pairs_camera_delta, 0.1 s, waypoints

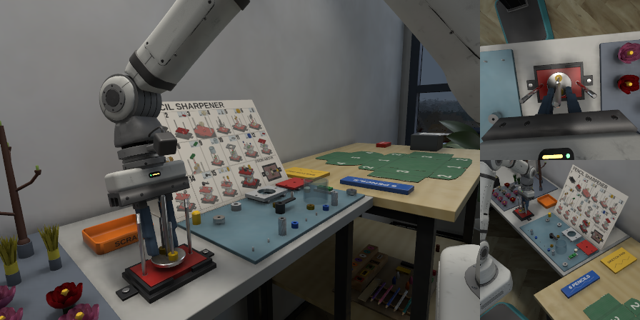R -120 128 435, 20 98 3, -71 16 -69, 22. Camera 245, -5 -98 -19

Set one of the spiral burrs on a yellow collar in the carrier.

position x=-2 y=-45 z=-8 rotation rx=+0.0 ry=-0.2 rz=+0.1
